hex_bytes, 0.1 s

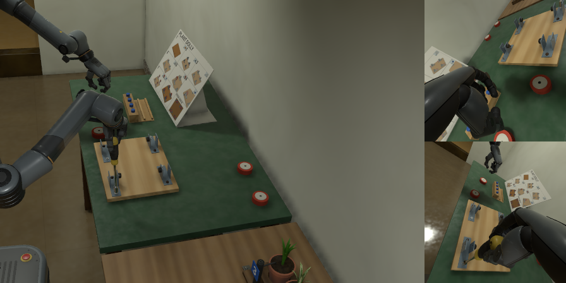R -233 983 1321, 0 100 -2, 8 2 100, 24, tips 19 27 126, 25 66 126, 6 68 121, -14 43 56. L -371 1076 1813, 1 100 1, -95 0 32, 8, tips 17 -29 107, 25 -64 109, 6 -44 75, -13 -40 67. Base. Camera 2022, 5 58 81, 100 -9 0

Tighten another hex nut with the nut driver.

80A81180B80680CAA2E8C800800800800800800800800800800800800800800800800800800E9E800800800800800800800800800800800800800800800
